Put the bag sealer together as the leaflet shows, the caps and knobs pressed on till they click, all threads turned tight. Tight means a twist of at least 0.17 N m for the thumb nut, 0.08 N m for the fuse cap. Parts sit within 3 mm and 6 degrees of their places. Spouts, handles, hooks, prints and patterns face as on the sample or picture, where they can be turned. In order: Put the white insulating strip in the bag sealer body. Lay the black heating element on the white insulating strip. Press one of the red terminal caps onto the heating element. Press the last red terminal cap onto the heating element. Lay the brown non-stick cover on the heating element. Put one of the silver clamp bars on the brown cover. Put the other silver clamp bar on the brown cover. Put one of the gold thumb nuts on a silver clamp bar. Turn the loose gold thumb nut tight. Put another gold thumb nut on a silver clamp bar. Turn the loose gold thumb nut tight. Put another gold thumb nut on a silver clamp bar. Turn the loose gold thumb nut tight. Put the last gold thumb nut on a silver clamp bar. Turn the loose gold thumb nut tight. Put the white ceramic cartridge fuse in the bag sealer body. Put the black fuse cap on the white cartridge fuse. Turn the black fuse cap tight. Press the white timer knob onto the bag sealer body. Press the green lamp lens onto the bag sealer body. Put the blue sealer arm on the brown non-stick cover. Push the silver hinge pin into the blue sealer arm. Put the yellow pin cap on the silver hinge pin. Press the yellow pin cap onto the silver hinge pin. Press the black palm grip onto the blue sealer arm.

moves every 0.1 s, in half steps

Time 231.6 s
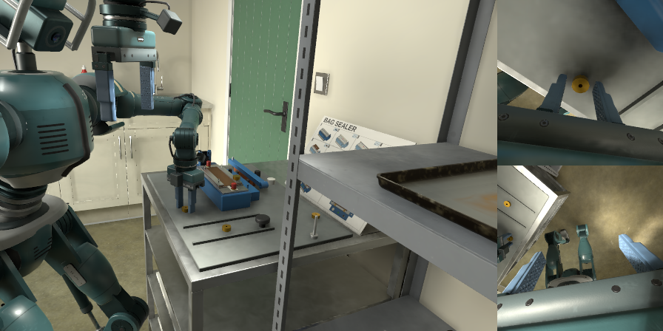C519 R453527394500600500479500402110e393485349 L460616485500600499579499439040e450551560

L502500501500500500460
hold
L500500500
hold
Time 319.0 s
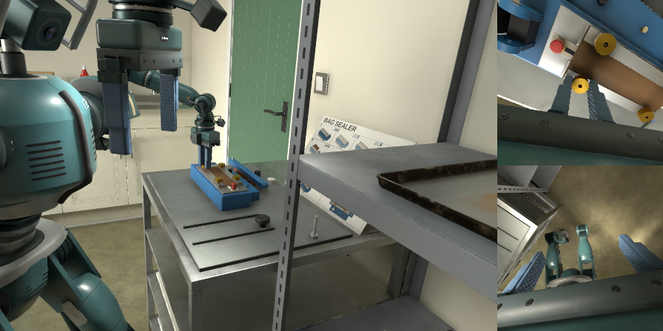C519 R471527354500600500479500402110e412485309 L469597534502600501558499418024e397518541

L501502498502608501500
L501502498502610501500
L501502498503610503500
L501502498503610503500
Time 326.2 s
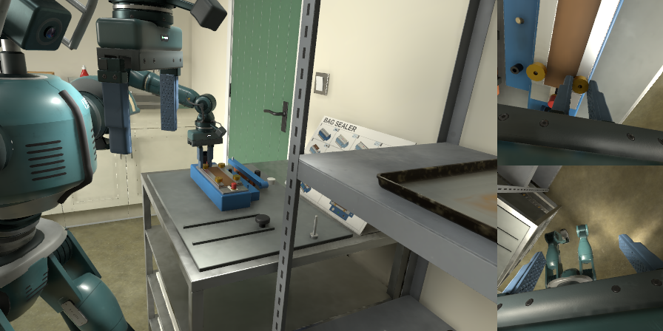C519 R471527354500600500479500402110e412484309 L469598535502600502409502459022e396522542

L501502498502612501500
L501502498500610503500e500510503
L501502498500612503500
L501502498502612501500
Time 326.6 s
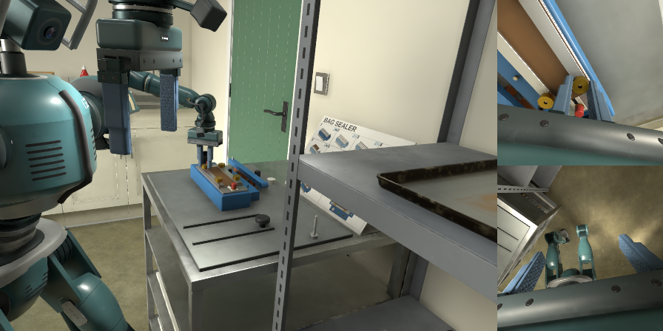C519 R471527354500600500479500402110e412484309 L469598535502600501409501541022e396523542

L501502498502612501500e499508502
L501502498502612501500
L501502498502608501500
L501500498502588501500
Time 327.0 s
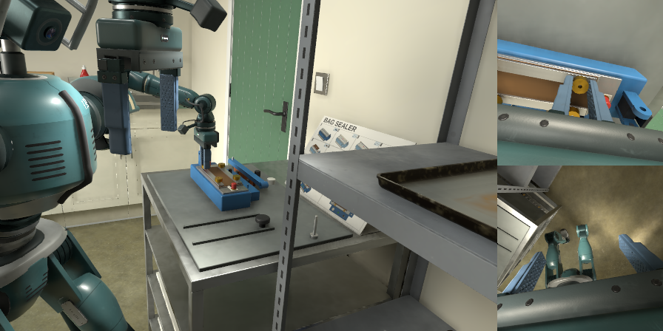C519 R471527354500600500479500402110e412485309 L469598535502600501467500595022e395524542

L501500498502564501500
L501500498502536501500
hold
hold
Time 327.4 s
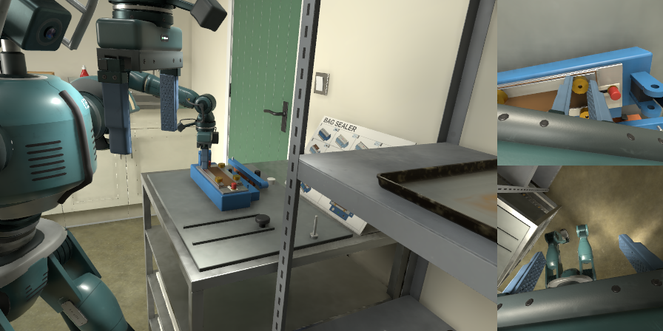C519 R471527354500600500479500402110e412485309 L469598534502600501498499600022e396524542

L501500498500476500510e499506502
L501500498500450500509
L500500500500420500500
L500502500500400500500
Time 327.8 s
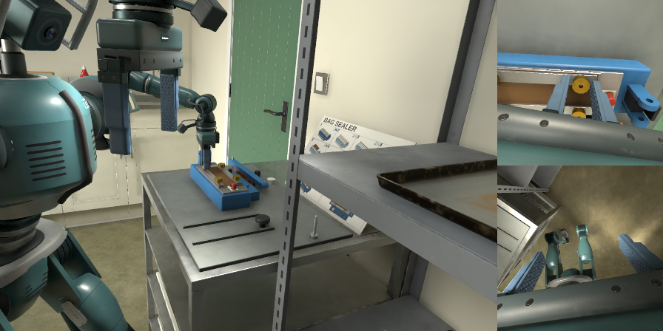C519 R471527354500600500479500402110e412485309 L470598534501600501464499593031e396524542

L500500500498390499500e500498500
L500500500500388497500
L499500502500388497500
L500500500498388499500e501496498
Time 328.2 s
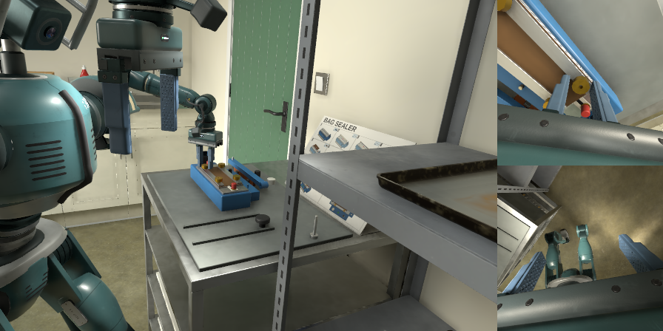C519 R471527354500600500479500402110e412484309 L470598534502600502407501537031e396523542

L498500499498388499500
L500500500498386499500
L500500500498386499500e500496500
L500500500498388499500
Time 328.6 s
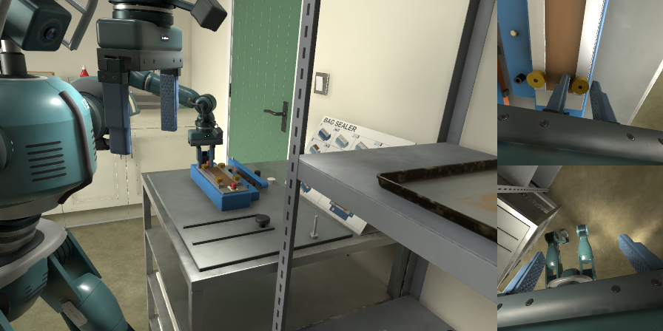C519 R471527354500600500479500402110e412485309 L469598534501600501411502455031e396522542

L500500500498390499500
L500500500498388499500e501494498
L500500500498388499500
L500500500500386500500
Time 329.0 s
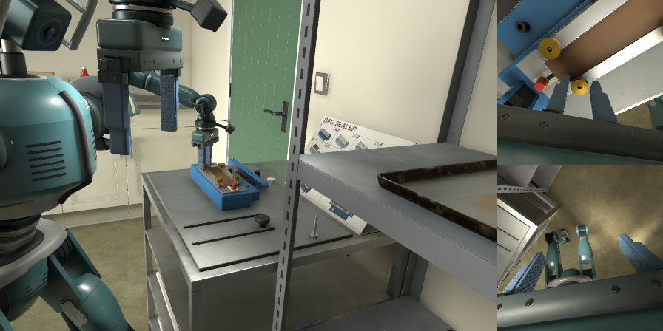C519 R471527354500600500479500402110e412485309 L470598534501600501472501404031e397521542

L500500500500386500500e500496500
L500500500500388497500
L500500500500388497500
L500498500498388499500
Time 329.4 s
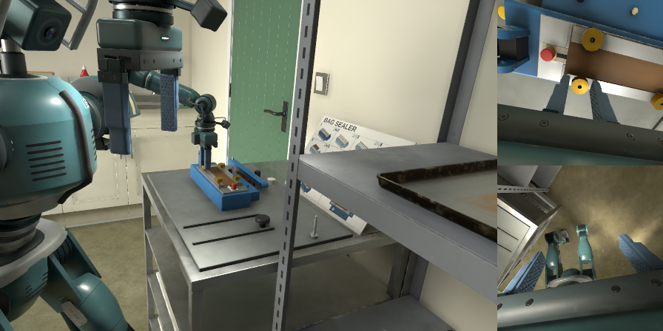C519 R471527354500600500479500402110e412485309 L469598534502600501553500415031e397519541

L500500500498388499500e501494498
L500500500498388499500
L500500500498388499500
L500500500498388499500e504492498
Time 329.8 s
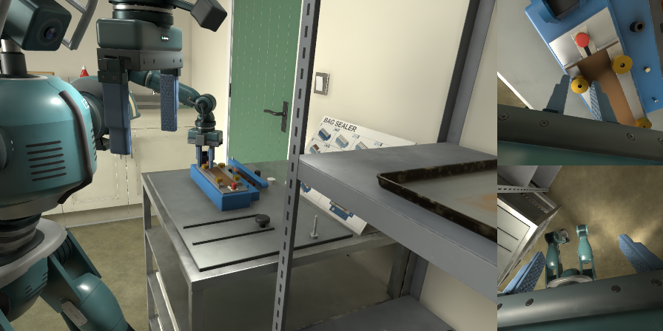C519 R471527354500600500479500402110e412485309 L469598534502600501598499482031e398517541

L500500500498388499500
L500500500498388499500
L500500500500388500500e504494498
L500500500500392500500
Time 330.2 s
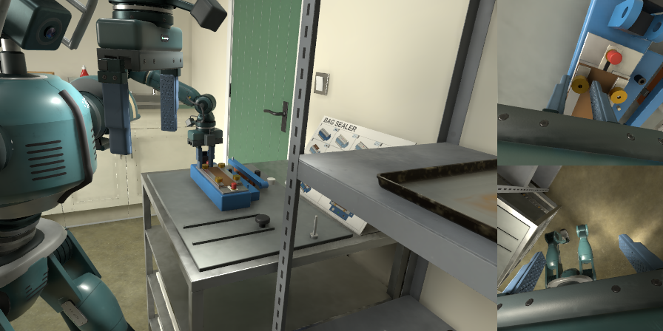C519 R471527354500600500479500402110e412485309 L469598534501600501579498561031e399515540

L500500500498410499500
L500500500498440499488
L500500500500490500500
L500500500500536500500
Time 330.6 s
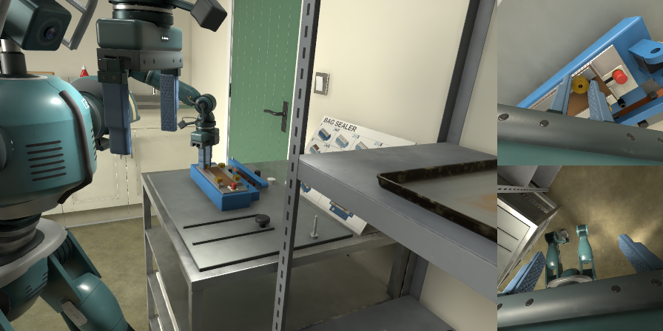C519 R471527354500600500479500402110e412485309 L469598534501600501547498588024e399514540

L500500500502576501492e495512503
L500500500502602501500
L500500500502610501500
L500500500502610501504
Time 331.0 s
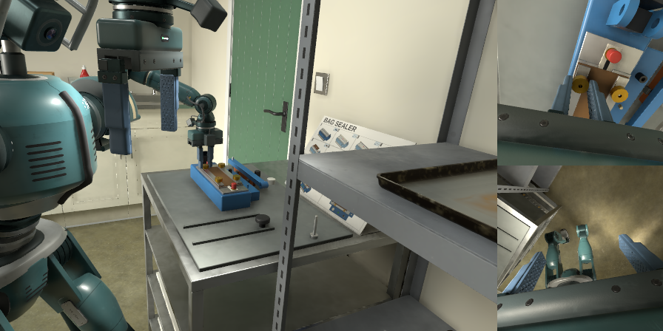C519 R471527354500600500479500402110e412485309 L469598534501600501587498549024e398516540

L500500500502614501500e496512505
L502500501502612501500
L502500501502612501500
L502500501502614501500e497512503
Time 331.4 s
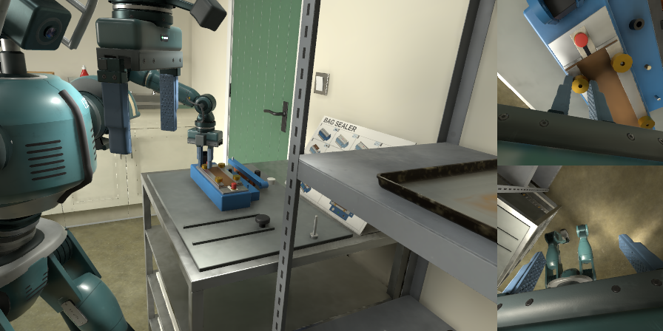C519 R471527354500600500479500402110e412484309 L469598534501600501591499459024e398517541

L502500501502612501500
L503500500502612501500
L503500500502612501500
L501500498502612501500e499510502
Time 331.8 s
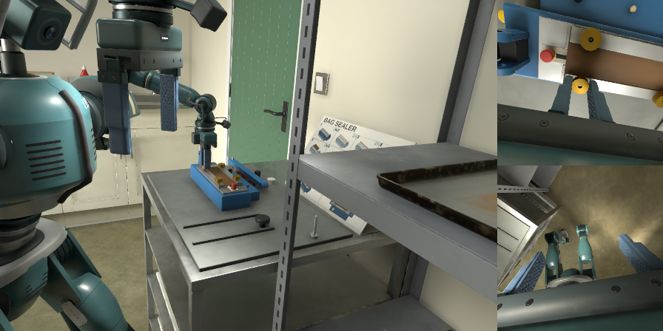C519 R471527354500600500479500402110e412484309 L469598535501600502530501405023e397519541

L501502498500610503500
L500502500500612503500
L500502500502612501500e496510502
L500502500502612501500
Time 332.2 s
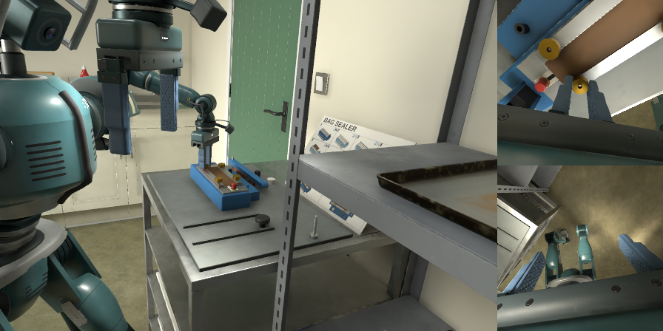C519 R471527354500600500479500402110e412485309 L469598534501600501450502413022e397521542

L500502500502612501500
L500502500502612501500
L500502500502612501500e499508502
L500502500502614501500
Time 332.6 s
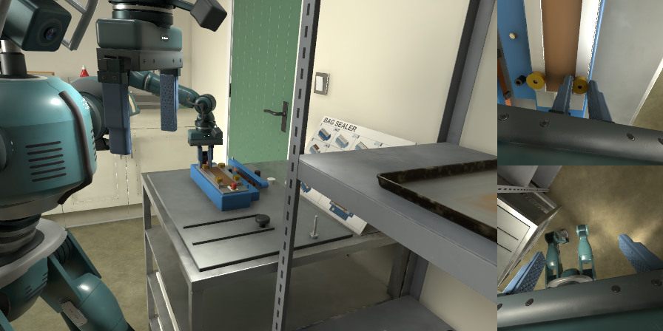C519 R471527354500600500479500402110e412485309 L469598534502600501402502479022e396522542

L500502500502612501500
L500502500502610501500e502506501
L501502498502612501500
L501502498502614501500
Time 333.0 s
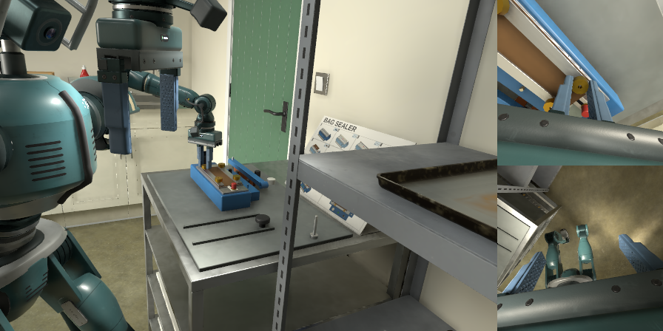C519 R471527354500600500479500402110e412485309 L469598534502600501419501558022e396523542

L501502498503612503500e500510503
L501502498503608503500
L503502500502590501500
L501502498500566503500
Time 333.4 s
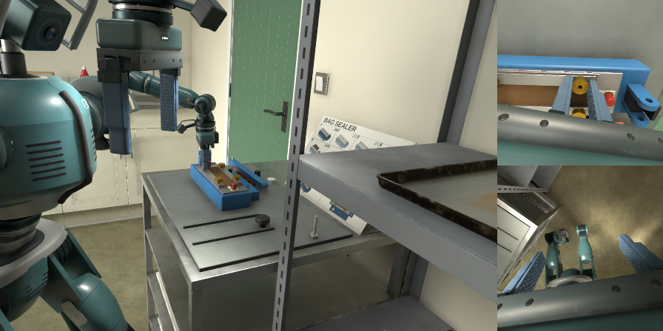C519 R471527354500600500479500402110e412485309 L469598534502600501482499598022e395525542

L501502498500536500500
L501500498500512500500
hold
hold
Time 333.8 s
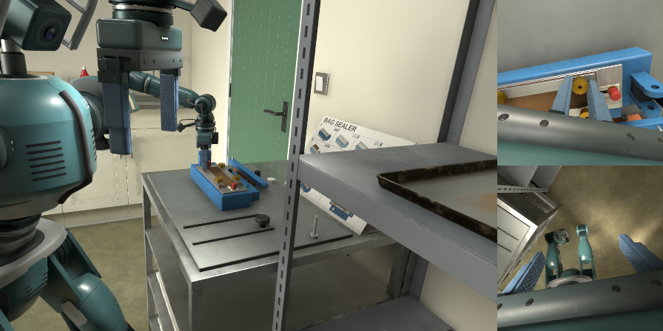C519 R471527354500600500479500402110e412485309 L469598534502600501498499600022e395524542

L501500498500476500510
L501500498500450500509e502502501
L501500498498420499500
L502502501498398499500
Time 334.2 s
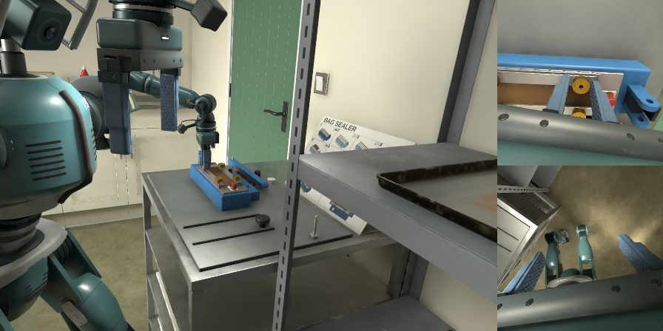C519 R471527354500600500479500402110e412484309 L470598534502600501464500593031e396524542

L500500500498390499500e501496498
L500500500498388499500
L500500500498388499500
L499500502500388500500e503496500
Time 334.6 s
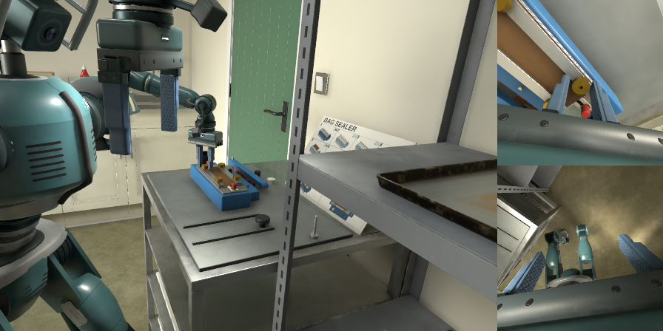C519 R471527354500600500479500402110e412485309 L470598534502600501407501537031e396523542

L500500500500388500500
L500500500500388497500
L500500500500386497500e498496499
L500500500498388499500
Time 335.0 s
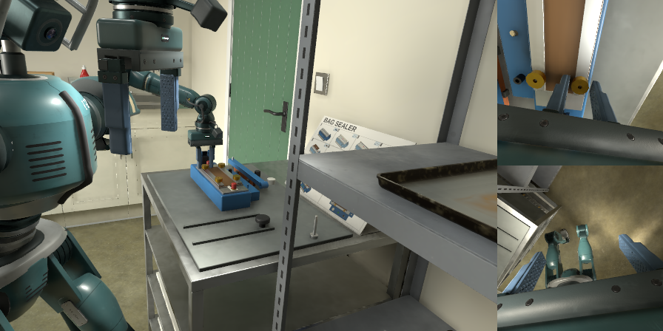C519 R471527354500600500479500402110e412485309 L469598534501600502410502456031e396522542

L500500500498388499500
L500500500498386499500e500496500
L500500500500388497500
L500500500500388497500
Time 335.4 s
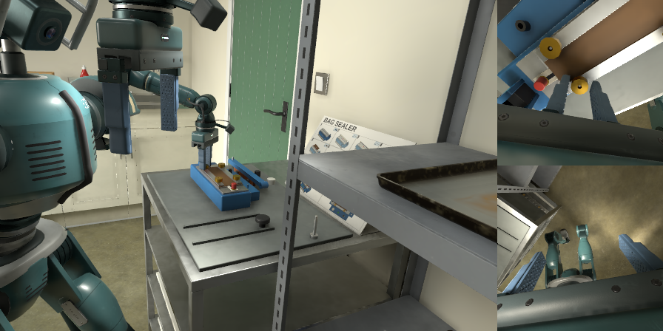C519 R471527354500600500479500402110e412484309 L470598534502600501473502404031e397521542

L500500500498388499500
L500500500498388499500e501496498
L500500500498390499500
L500498500498388499500
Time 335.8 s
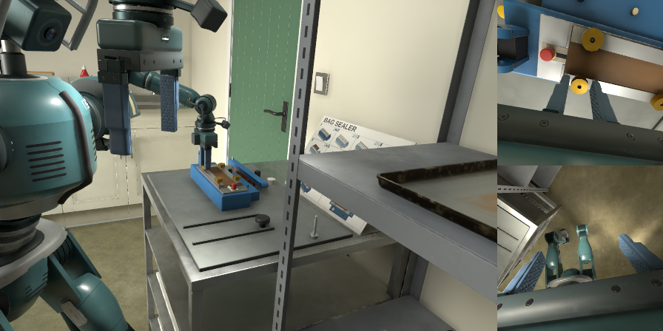C519 R471527354500600500479500402110e412485309 L469598534501600501553500415031e397519541

L500498500498388499500e501492498
L500500500498388499500
L500502500498388499500
L500500500500388500500e504494498
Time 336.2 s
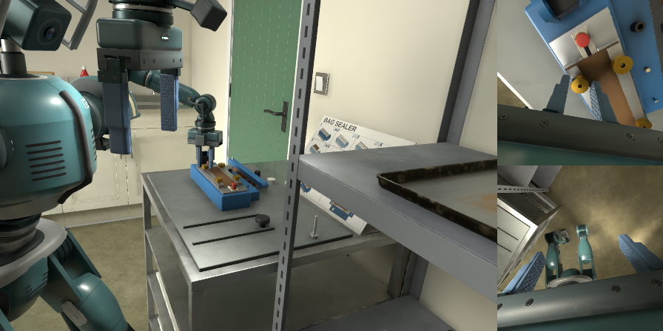C519 R471527354500600500479500402110e412485309 L469598534502600501598499482031e398517541

L500500500500388500500
L500500500498388499500
L500500500498388499500e501492498
L500500500500392497500
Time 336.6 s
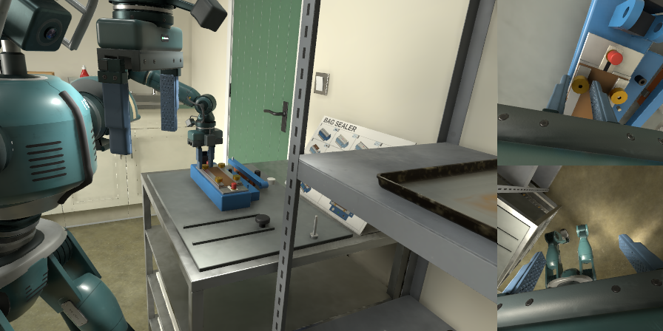C519 R471527354500600500479500402110e412485309 L469598534501600501579498561031e399515540

L502500501500412497500
L500500500500440500488
L500500500500488500500
L500500500500536500500
